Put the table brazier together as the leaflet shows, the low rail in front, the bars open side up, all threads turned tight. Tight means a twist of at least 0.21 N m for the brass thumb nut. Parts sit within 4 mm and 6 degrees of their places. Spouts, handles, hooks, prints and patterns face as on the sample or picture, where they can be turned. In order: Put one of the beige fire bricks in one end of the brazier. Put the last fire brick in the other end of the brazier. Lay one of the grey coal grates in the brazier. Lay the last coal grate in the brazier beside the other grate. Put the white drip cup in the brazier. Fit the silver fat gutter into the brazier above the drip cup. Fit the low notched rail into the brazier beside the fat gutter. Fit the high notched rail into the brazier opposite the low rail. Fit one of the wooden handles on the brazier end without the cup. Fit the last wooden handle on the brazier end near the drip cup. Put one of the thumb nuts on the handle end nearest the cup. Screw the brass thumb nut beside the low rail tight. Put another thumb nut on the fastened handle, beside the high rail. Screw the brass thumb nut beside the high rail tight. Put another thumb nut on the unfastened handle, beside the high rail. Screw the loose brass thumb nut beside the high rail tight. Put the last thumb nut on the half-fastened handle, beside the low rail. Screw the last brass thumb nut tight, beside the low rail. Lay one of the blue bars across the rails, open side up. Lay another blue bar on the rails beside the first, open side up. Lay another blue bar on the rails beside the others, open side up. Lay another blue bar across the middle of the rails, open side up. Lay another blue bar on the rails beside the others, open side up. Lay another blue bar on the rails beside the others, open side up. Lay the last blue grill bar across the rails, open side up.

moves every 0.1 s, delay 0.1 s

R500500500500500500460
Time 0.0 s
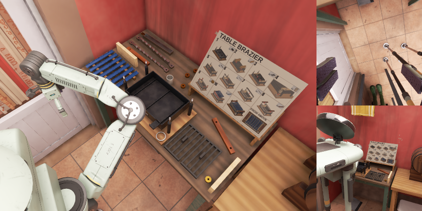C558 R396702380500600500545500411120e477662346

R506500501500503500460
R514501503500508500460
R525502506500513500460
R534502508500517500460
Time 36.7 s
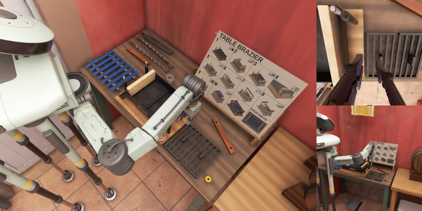C558 R532722368500600500567500426026e465675310

R530515449e499511496
R530516451e501511498
R526515457e502510499
R522516465e503510500
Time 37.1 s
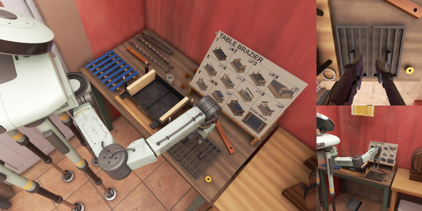C558 R544728348499600500567501426026e464680308

R514517479
R507517489
R502511498
hold
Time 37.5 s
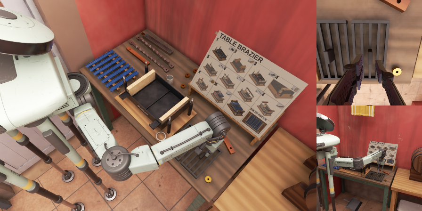C558 R550735337500600500567500426026e466684308

hold
R500500500
hold
hold
hold
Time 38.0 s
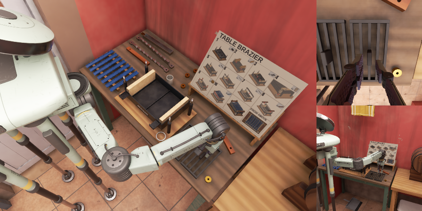C558 R550736337500600500567500426026e465685308

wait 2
R500511500
R500521499
R500526499
R500523500e499510498
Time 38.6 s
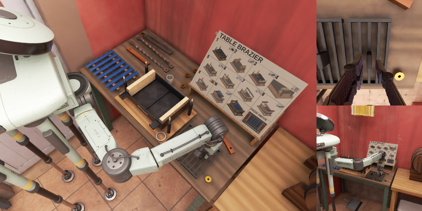C558 R550741337500600500567500426026e465687307

R500517501e499504499
R499512500e499503499
R500506500
hold
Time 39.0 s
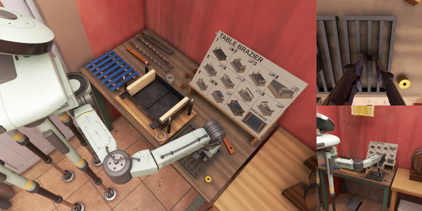C558 R550748337500600500567500426026e465690307

hold
R500500499500500500474
hold
R500500500
hold
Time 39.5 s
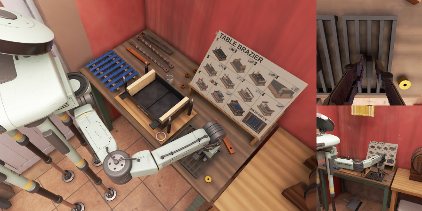C558 R550748337500600500567500426021e465690307

hold
hold
hold
hold
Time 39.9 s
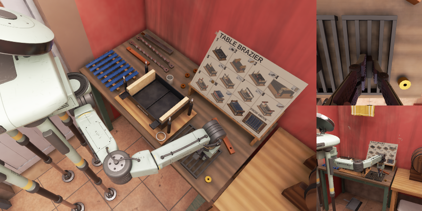C558 R550748337500600500567500426012e465690307

hold
hold
R500490500
R499478501
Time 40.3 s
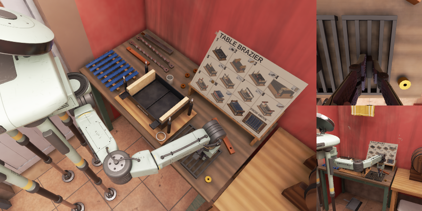C558 R550748337500600500567500426012e465690307

R496462506
R491451513e499476503
R485449523e496471503
R479454531e496474503
